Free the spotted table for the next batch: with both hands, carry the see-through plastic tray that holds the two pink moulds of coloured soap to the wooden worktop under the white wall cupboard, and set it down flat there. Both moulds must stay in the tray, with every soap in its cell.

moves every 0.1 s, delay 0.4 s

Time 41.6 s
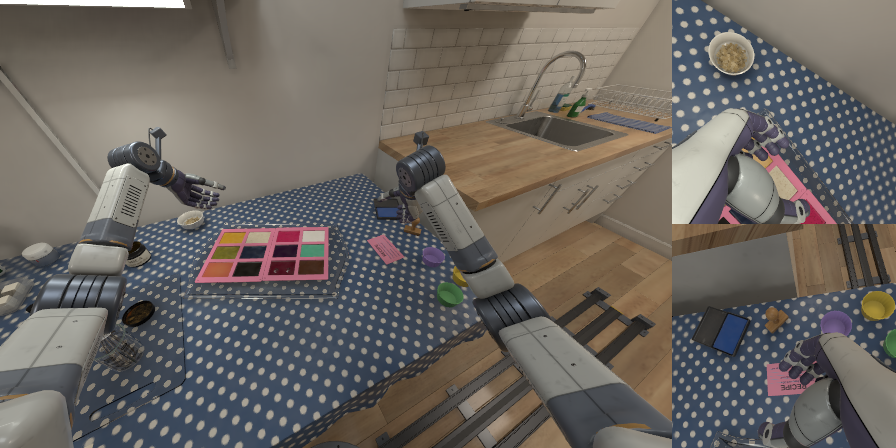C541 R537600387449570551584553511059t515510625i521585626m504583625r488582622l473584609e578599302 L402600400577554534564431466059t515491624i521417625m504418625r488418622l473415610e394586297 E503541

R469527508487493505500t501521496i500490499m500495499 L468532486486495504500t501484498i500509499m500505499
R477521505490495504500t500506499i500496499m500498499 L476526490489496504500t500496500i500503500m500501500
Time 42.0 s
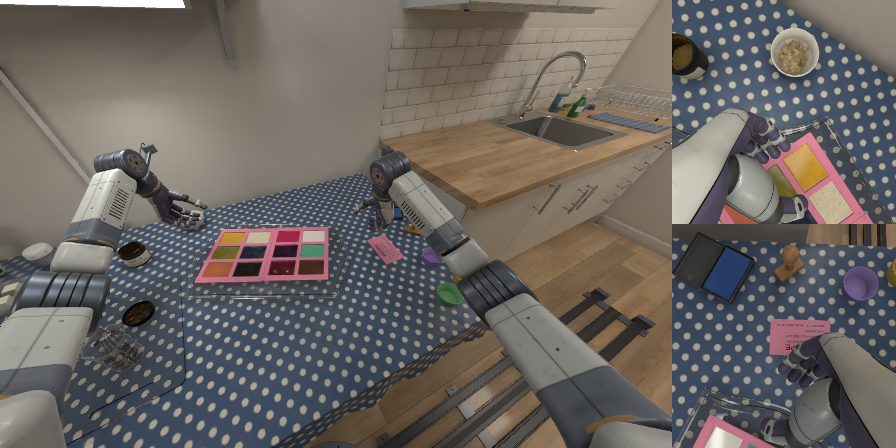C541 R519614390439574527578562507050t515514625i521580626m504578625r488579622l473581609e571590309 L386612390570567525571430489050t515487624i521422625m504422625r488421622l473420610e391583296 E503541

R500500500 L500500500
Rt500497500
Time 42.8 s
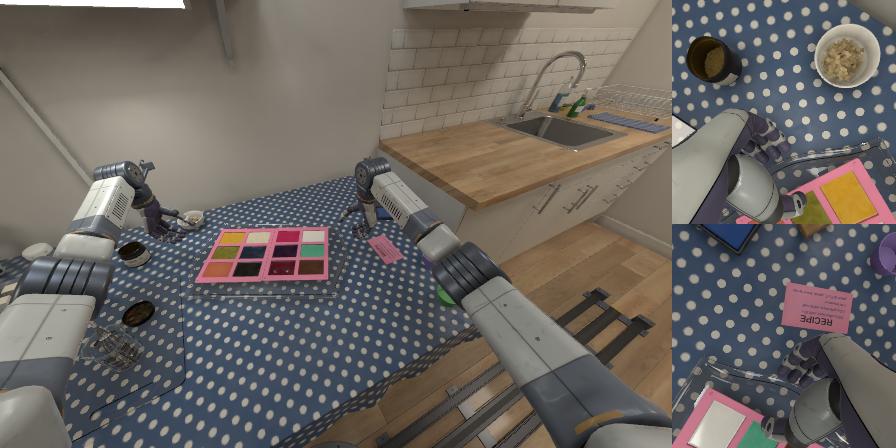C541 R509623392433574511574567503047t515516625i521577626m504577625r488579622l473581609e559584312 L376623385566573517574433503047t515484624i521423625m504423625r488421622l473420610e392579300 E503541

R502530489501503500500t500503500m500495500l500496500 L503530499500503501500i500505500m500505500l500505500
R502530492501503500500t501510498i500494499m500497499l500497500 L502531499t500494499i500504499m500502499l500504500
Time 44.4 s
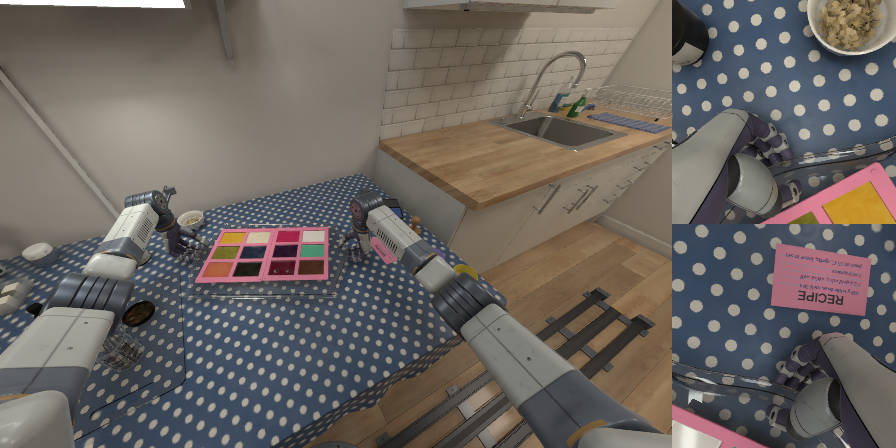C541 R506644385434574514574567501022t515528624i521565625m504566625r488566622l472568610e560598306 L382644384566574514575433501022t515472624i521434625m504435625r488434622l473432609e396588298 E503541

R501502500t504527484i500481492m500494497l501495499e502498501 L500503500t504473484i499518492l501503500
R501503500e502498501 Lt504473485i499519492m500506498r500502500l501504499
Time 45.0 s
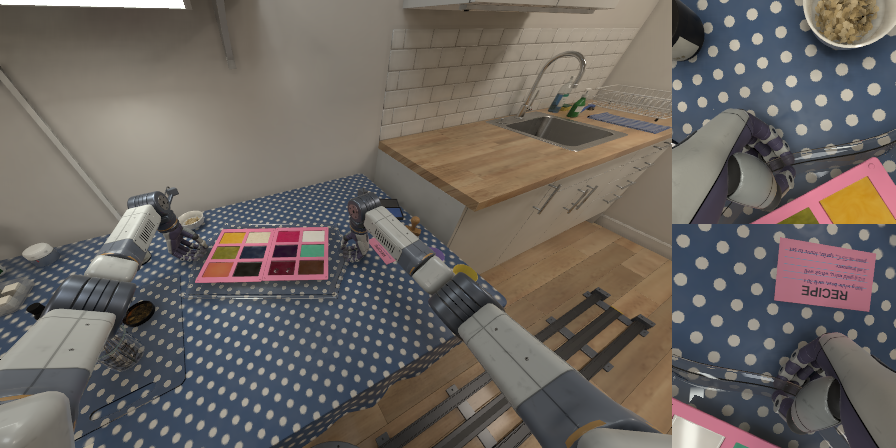C541 R505645385433573514574567501000t516544620i521560624m504558623r488560622l472564610e560598306 L383645384566574514574433501000t516456620i521441624m504442623r488440622l472435609e396589298 E503541

R500502501
R500497501 L500498499
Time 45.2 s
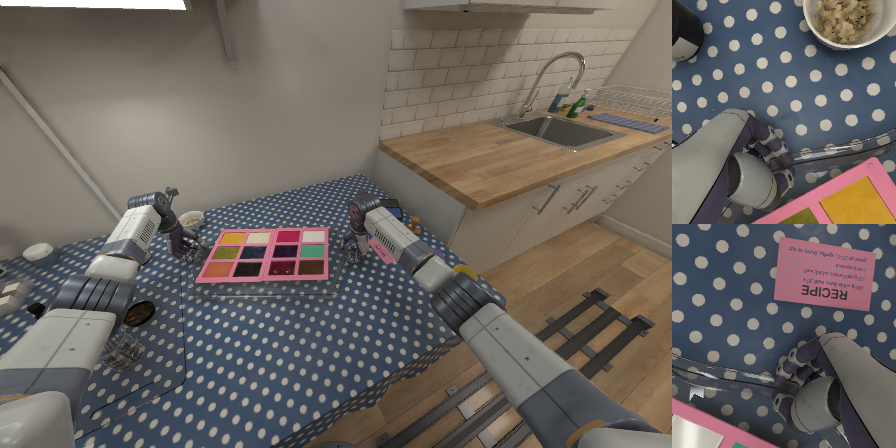C541 R505645385433573514574567502000t517544620i523559624m504558623r488559622l473564610e560598306 L383645385566573515574433500000t516456620i518441623m504442623r488441622l472435609e396589298 E503541

R499491502 L501492499
R500480502r500494498l500495499 L502481500m501506497r500506498
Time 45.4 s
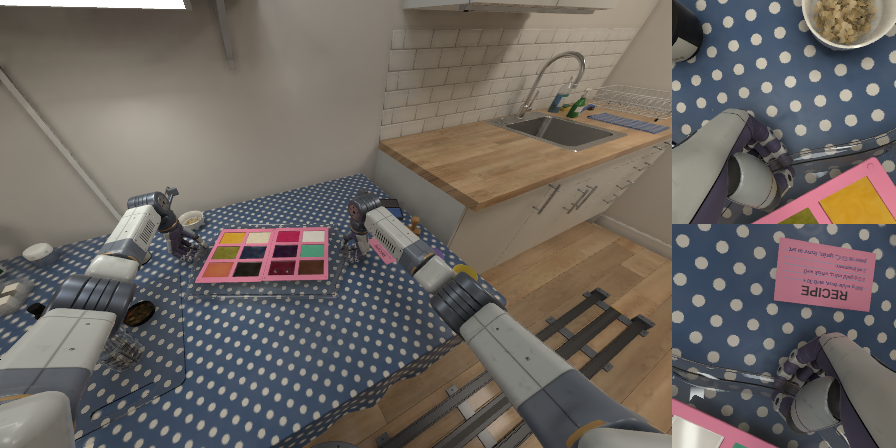C541 R505645385433573514574567502000t517543621i523559624m504557623r488557622l473563610e560598306 L383645385566573515574433500000t515456620i517441623m504443623r488442622l472436609e396589298 E503541

R501467501 L503468501t505472484i503522491m501509496
R504456499t502527484i495478490r501493497 L506455501t505473485m501510496r501508497
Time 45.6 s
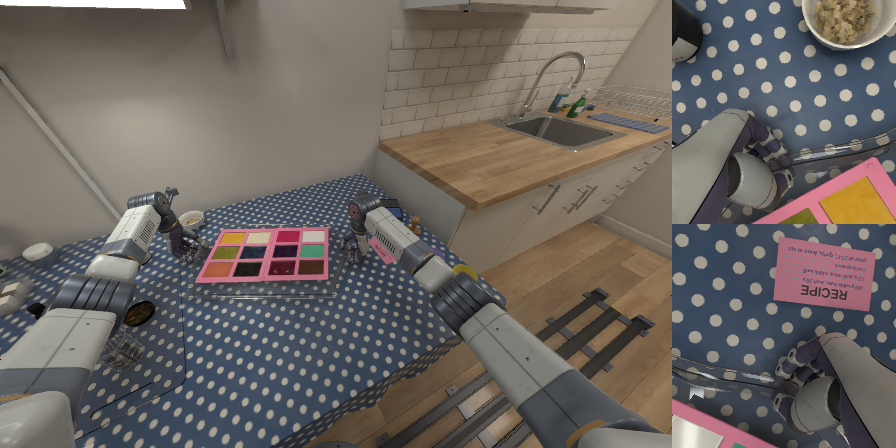C541 R505645385433573514574567501000t517543621i524559624m504557623r488557622l473563610e560598306 L383645385566573515574433500000t515456620i517441623m504443623r488442622l472436609e396589298 E503541

R508447498500501500500r501495498 L509446500500500501500
R513443501e514474511 L514443503i504524490e496483505
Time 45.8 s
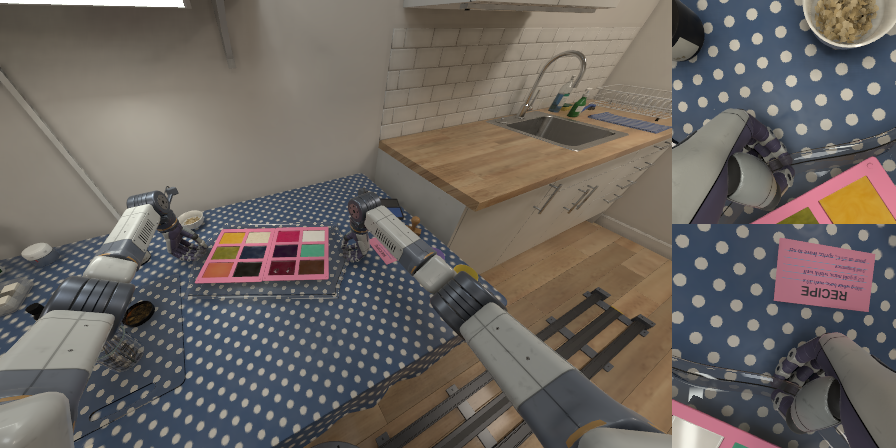C541 R505644384434574514574567501000t517544620i524560624m504558624r488558622l473565610e561597305 L383644383566574514574433501000t515455620i517440624m504442624r488441622l472435609e396589296 E503541

R518444502e522465513 L519444505e499482508
R525447504e529459512 L525447506e504483511
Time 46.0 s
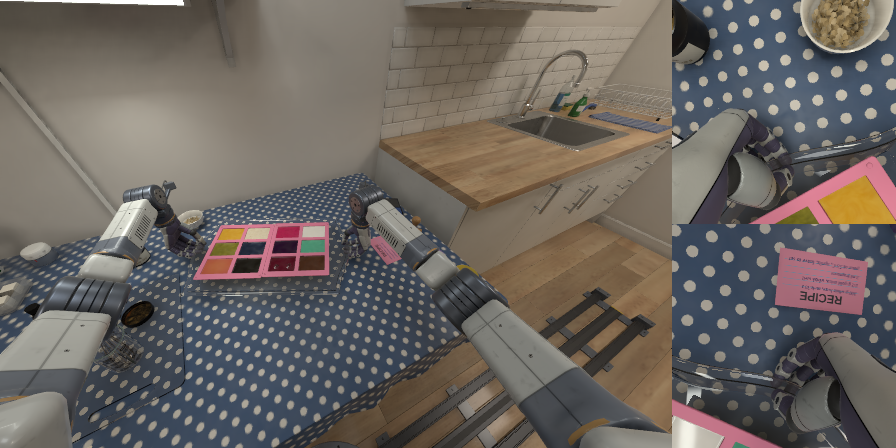C541 R506638384433573514574567501000t517544620i525560624m504558624r487557622l473565610e562596306 L384638384567573514574433501000t515454620i516440624m504441624r487441622l471434609e395588296 E503541

R530449504t499528484i490478489m501494497e528460509 L531449507500500500500t504473484i500523490l500505499e509484514
R536454504500501499500e524468505 L537453508e514485516
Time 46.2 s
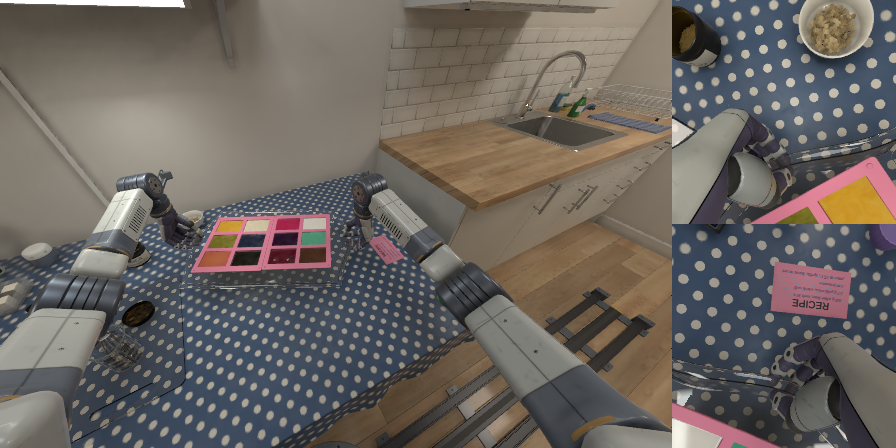C541 R508628385433573514574567500000t519543621i530558624m504557624r488557622l474565610e563593308 L386628384566574514574433500000t514455620i516440624m504442624r487441622l471434609e394587296 E503541

R540459505e520476502 L541458509500501501500e517485517
R544465506l501494499e519480500 L544465511i504524489e521486518
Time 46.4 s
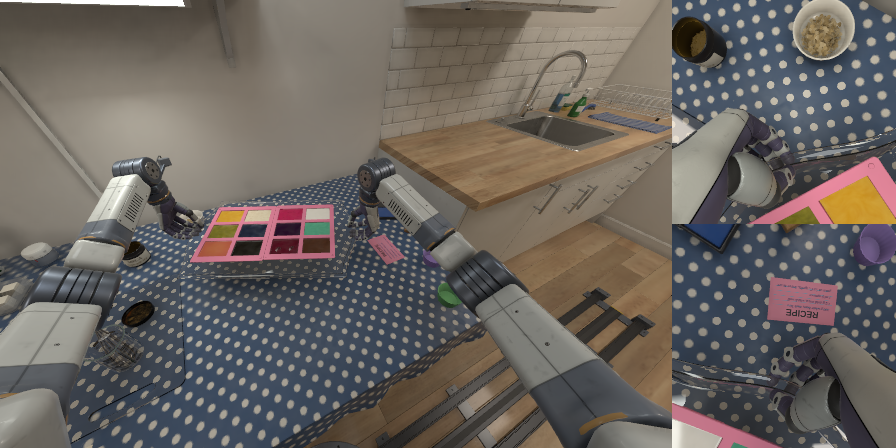C541 R512618386433573514574567500000t519543621i530558624m504557624r488557622l474565610e567587310 L390618386566574514574433500000t516455621i521440625m504442624r488441622l472434609e394583297 E503541

R546470507500501500500e519482498 L547470512499501501500e525486519
R549476507500502500500e519483497 L549475512e528488518
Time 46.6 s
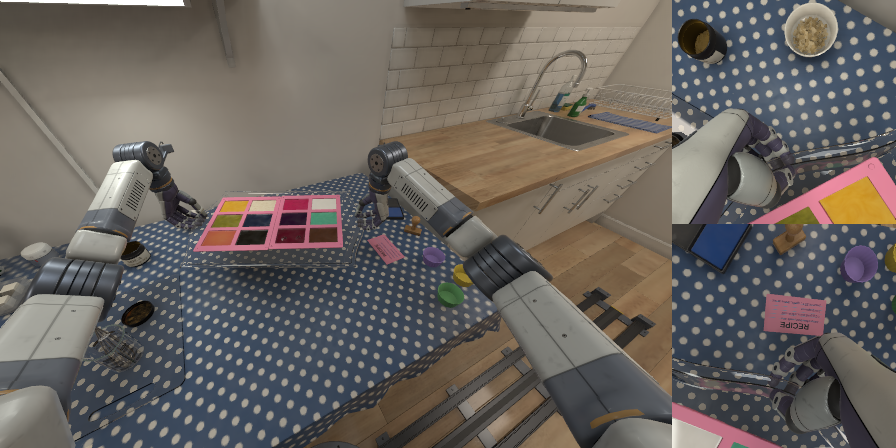C541 R518609387433573514574567500000t518544621i526559625m504557624r488557622l474565610e573579312 L396609387567573514574433500000t515455621i517440624m504442624r488441622l472435609e395580300 E503541

R550479508e518484497 L551478512i500523490e529487518
R551483507500502499500t501526485m500493496r501494497e516485497 L552483511500500500500e529489516
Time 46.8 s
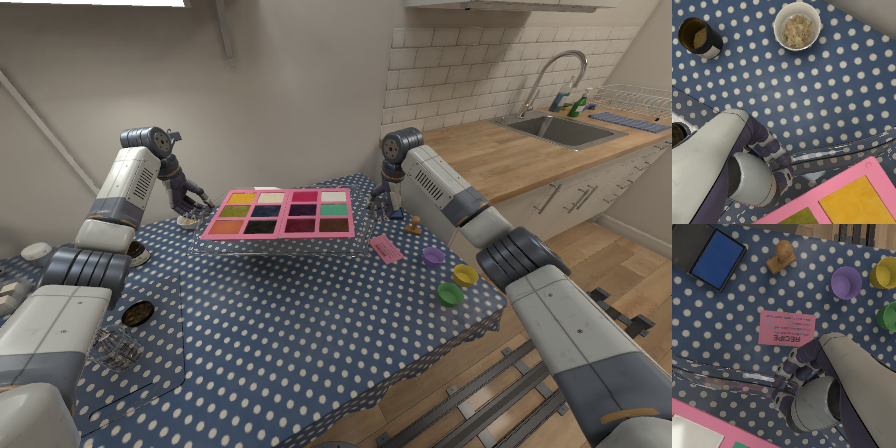C541 R526602389434573515574567500000t517545620i523560625m504558624r488557622l473564610e577575312 L404602390566574513574433499000t515455621i516440624m504442624r488442622l471435609e398578303 E503541

R550486507e514486497 L551486511500501500500i497522491e531489515
R547490507500502499500e511487497 L547490511i491517493e531490513
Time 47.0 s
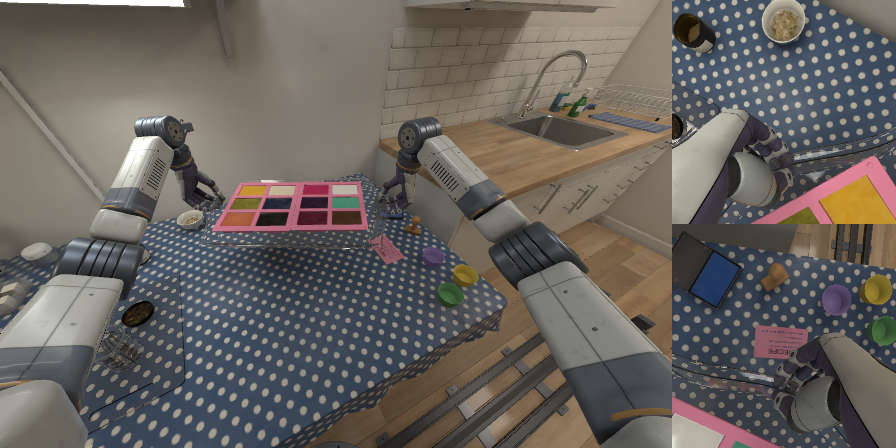C541 R535597390433573515574567500000t517545620i523560625m504558624r487558622l473565610e581572312 L413597393566574513574433499000t516455621i520440625m504442624r488442622l471435609e402576307 E503541

R541493506t502525486i497478490r501491496l501493498e507488499 L542492510e527489511
R533494504e504490500 L533494507500500501500t505471483i501524489m501511495l501505499
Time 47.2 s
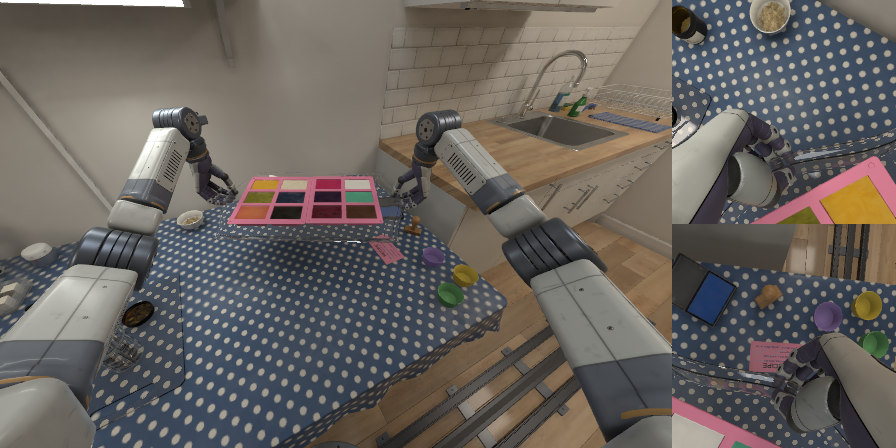C541 R545594392433573515574568499000t517545620i523560625m504558624r487558622l473565610e585569311 L423594395567574512574433499000t517455621i526440625m504442624r488442622l472435609e407573310 E503541

R524495502e502493500 L524495505
R513496500e500495501 L513496502
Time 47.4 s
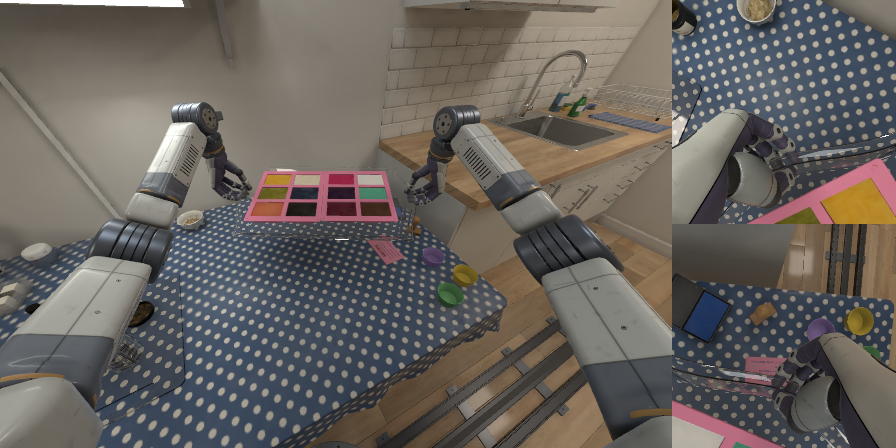C541 R555592394434573516574567499000t516545620i523560624m504558624r488558622l473566610e588566310 L433592398567573511574433498000t516456621i522441625m504443624r488442622l473435609e413572313 E503541

Ri501478491l502496499e499496502
hold
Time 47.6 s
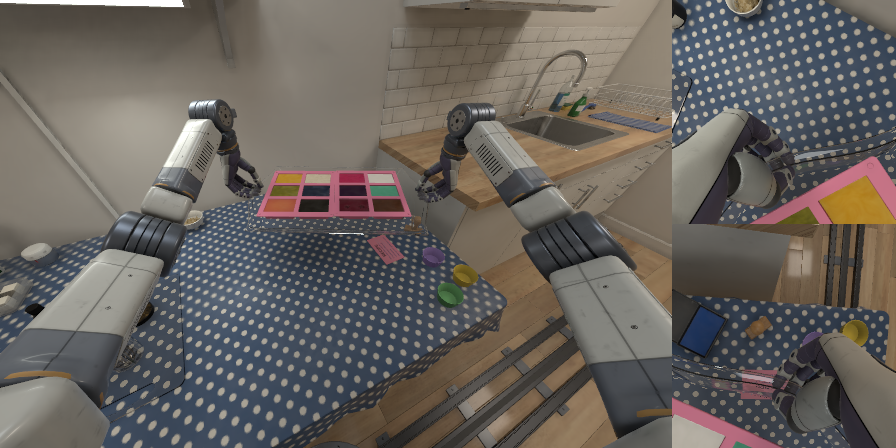C541 R562592396434573516574568498000t516545620i521560624m504558624r488558622l473565610e590564310 L441592400567573511574433497000t515455621i521440625m504442624r488442622l471435609e418570316 E503541

R499496498
hold
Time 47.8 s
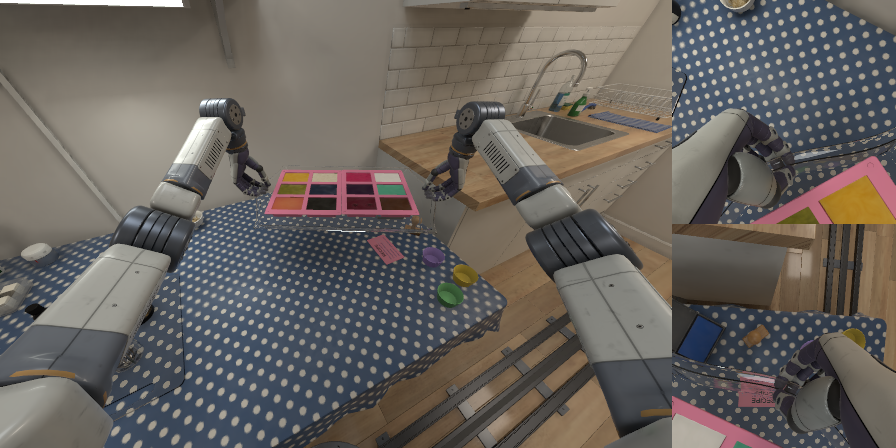C541 R567591397434573517574568499000t515545620i519560624m504558624r487557622l472565609e591563309 L445592402567574511574433497000t515455621i521441625m505443624r488442622l472435609e422568317 E503541

B501499500
B502497501
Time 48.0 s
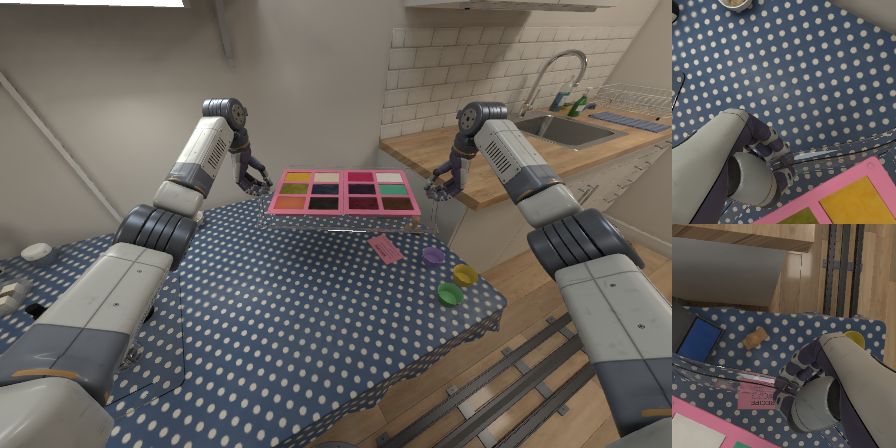C541 R567592397434573517574568499000t515545620i519560624m504558624r487557622l472565609e591563309 L446592402567574511574433497000t515455621i521441625m505443624r488442622l472435609e423568317 E503541

Rm501492496l501496499 B503493502
B505489503
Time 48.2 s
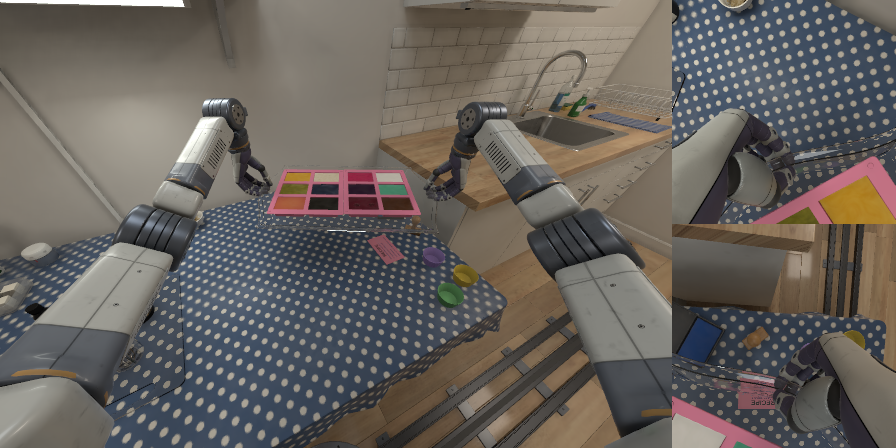C541 R567591397434573517574567499000t515545620i519560625m504558624r487557622l473565609e591563309 L446592402567574511574433497000t515455621i521441625m505443624r488442622l472435609e423568317 E503541

B508486504
B510482505
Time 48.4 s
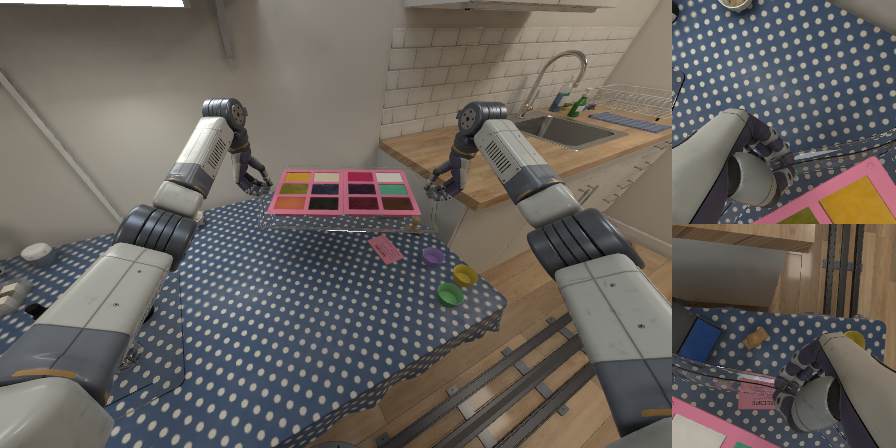C541 R567591397434573517574567499000t515545620i519560625m504558624r487557622l473565609e591563309 L446592402567573511574433497000t515455621i521441625m505443624r488442622l472435609e423568317 E503541

B512478506
Li499523490r500506498l502504500 B514474507
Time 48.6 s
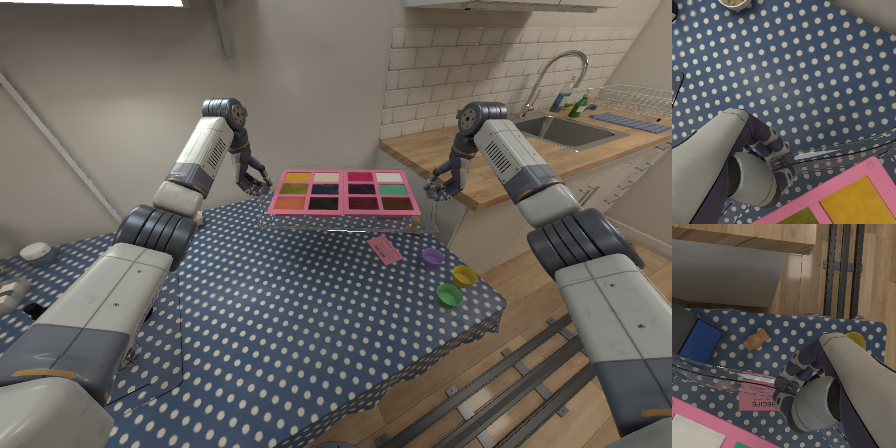C541 R567591397434573517574567499000t515545620i519560625m504558624r487557622l472565609e591563309 L446592402567573511574433497000t515455621i521441625m505443624r488442622l472435609e423568317 E503541

Rt502524487l500496499 B515471507
B516467508
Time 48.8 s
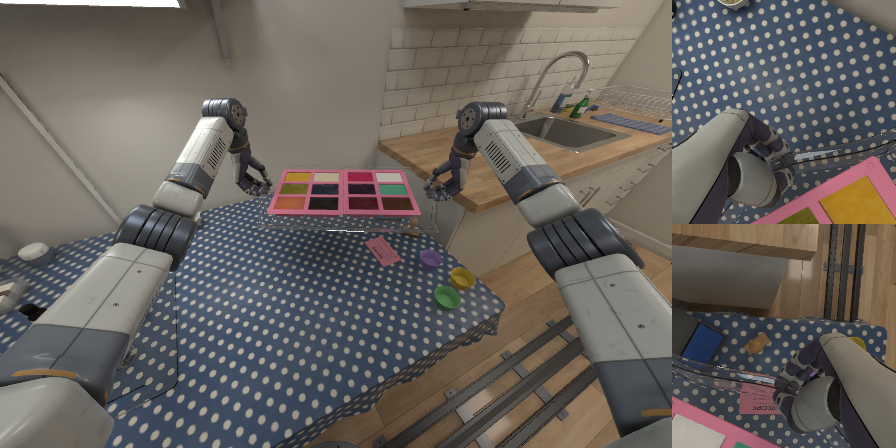C541 R567591397434573517574567499000t515545620i519560625m504558624r487557622l472565609e591563309 L446592402567573511574433497000t515455621i521441625m505443624r488442622l472435609e422568317 E503541

B518464509
B520460511
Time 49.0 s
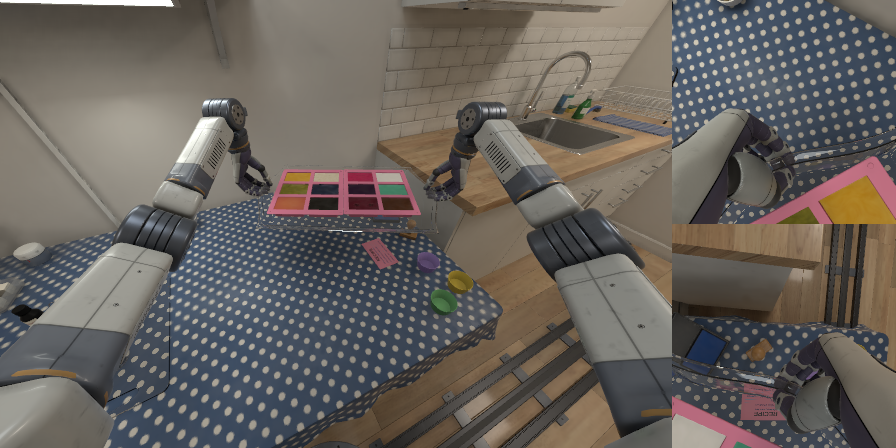C541 R567591397434573517574567499000t515545620i519560625m504558624r487557622l472565609e590563308 L446592402567573511574433497000t515455621i521441625m505443624r488442622l472435609e422568317 E503541

B521458512
B522454512
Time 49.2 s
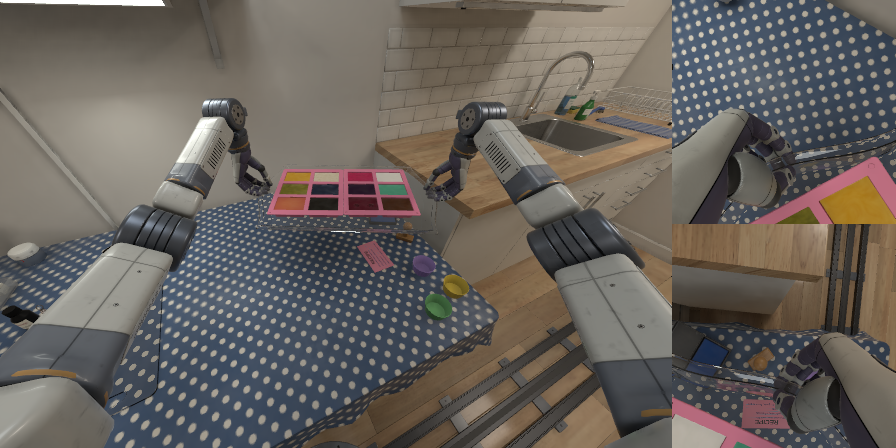C541 R567591397434573517574567499000t515545620i519560625m504558624r487558622l472565609e590563308 L446592402567573511574433497000t516456621i523441625m505443624r487442622l473435609e422568317 E503541

B523451512
B524448513
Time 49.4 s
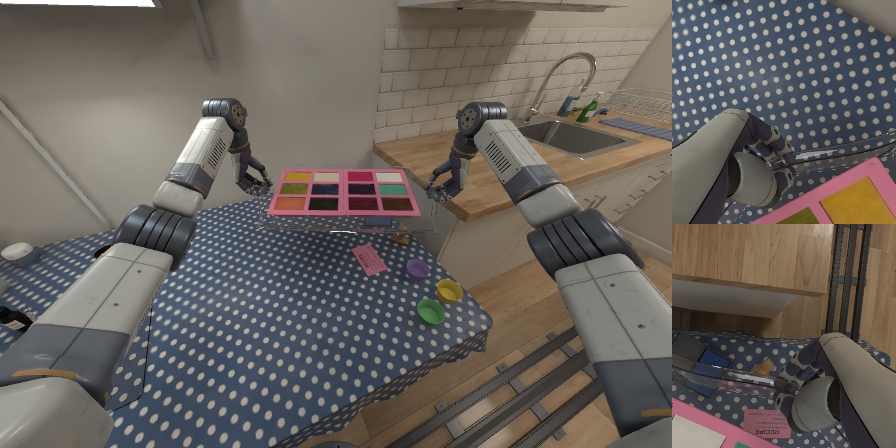C541 R567591397434573517574567499000t515545620i519560624m504558624r487558622l471565609e590563308 L446592402567573511574433497000t516456621i523441625m505443624r487442622l473435610e422568317 E503541

B524445514
B525442515
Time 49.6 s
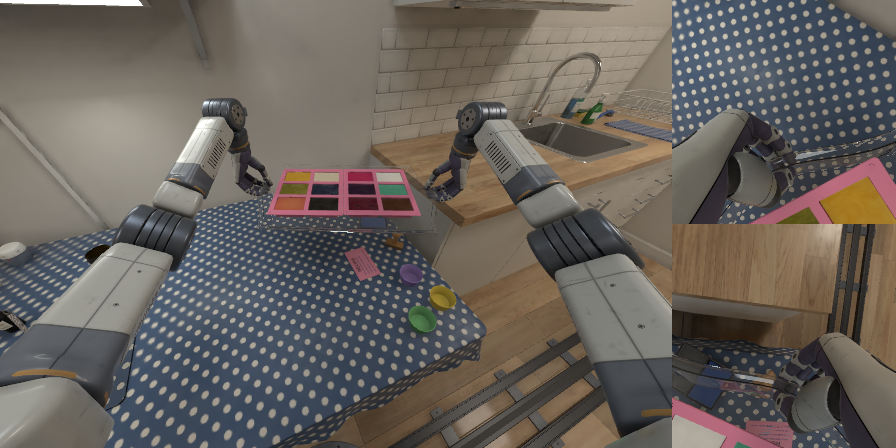C541 R567591397434573517574567499000t515545620i519560624m504558624r487558622l471565609e589563308 L446592402567573511574433497000t516456621i523441625m505443624r487442622l473435610e421568317 E503541

B526440516
B526437516
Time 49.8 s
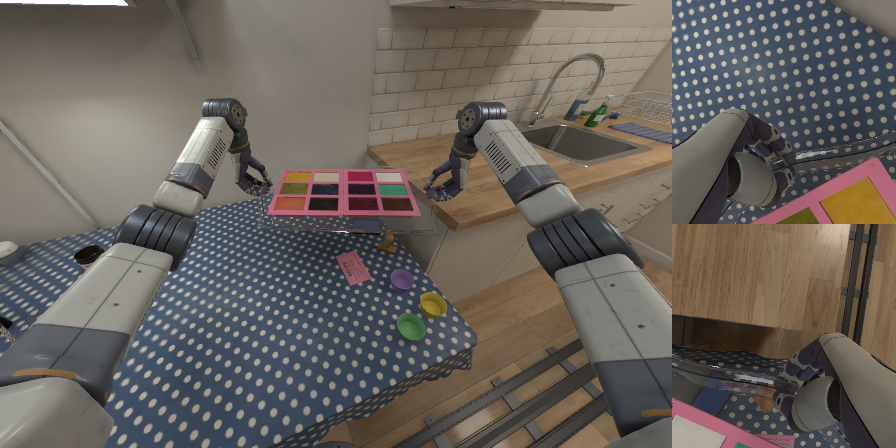C541 R567591397434573517574567499000t515545620i519560624m504558624r487558622l471565609e589563308 L446592402567573511574433497000t516456621i523441625m505443624r487442622l473435610e421568317 E503541

B525435516
B525433517
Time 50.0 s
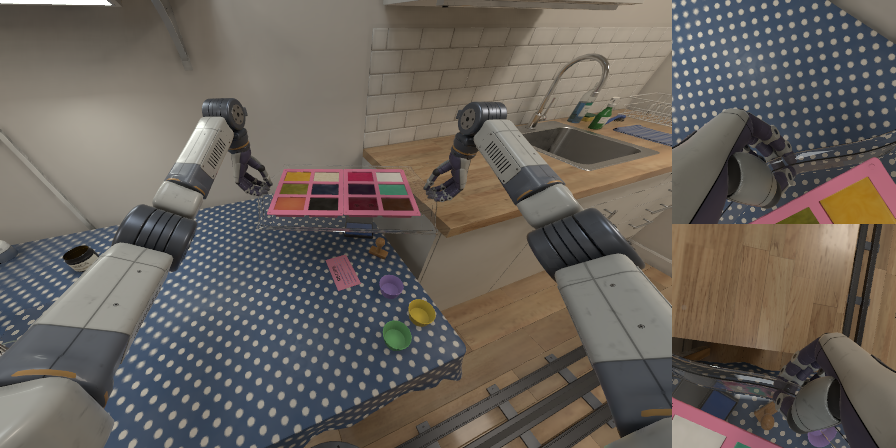C541 R567591397434573517574567499000t515545620i519560624m504558624r487558622l471565609e589563308 L446592402567573511574433497000t516456621i523441625m505443624r487442622l473435610e421568317 E503541

B525431517
Lt505471483m500511494 B525430517
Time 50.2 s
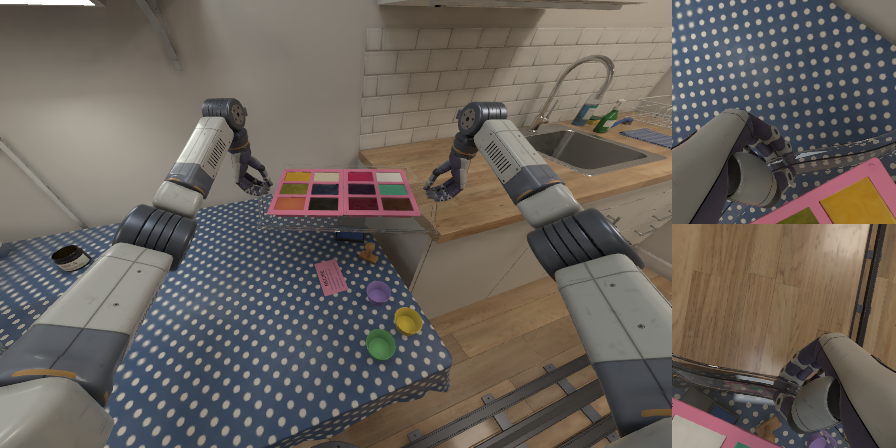C541 R567591397434573517574567499000t515545620i519560624m504558624r487558622l471565609e589563308 L446592402567573511574433497000t516456621i523441625m505443624r487442622l473435610e421568317 E503541

B524429517
B524427518
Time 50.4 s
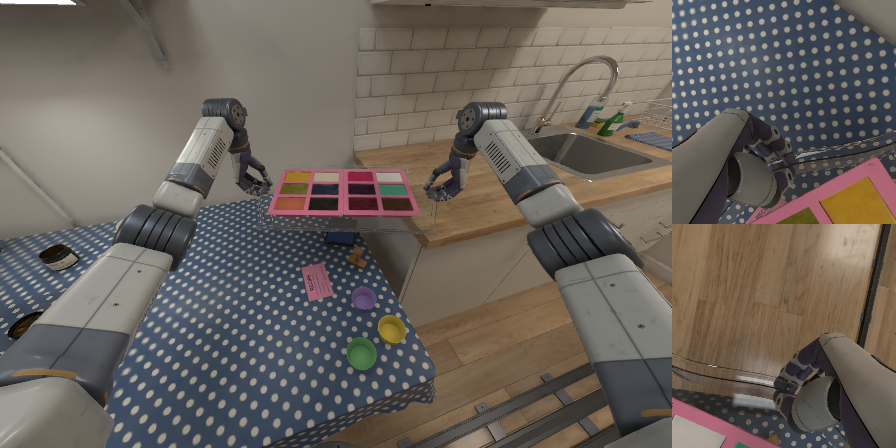C541 R567592397434573517574567499000t515545620i519560624m504558624r487558622l471565609e588563308 L446592402567573511574433497000t516456621i523441625m505443624r487442622l473435610e420568317 E503541

B523426519
Rt503523488i501478490l502495499 B522425518
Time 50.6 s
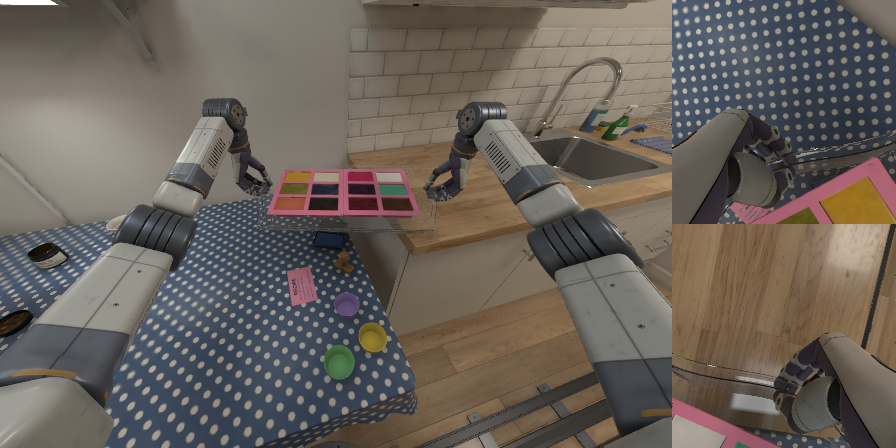C541 R567591397434573517574567499000t515545620i519560624m504558624r487558622l471565609e588563308 L446592402567574511574433497000t516456621i523441625m505443624r487442622l473435610e420568317 E503541

B521426518
B520425518
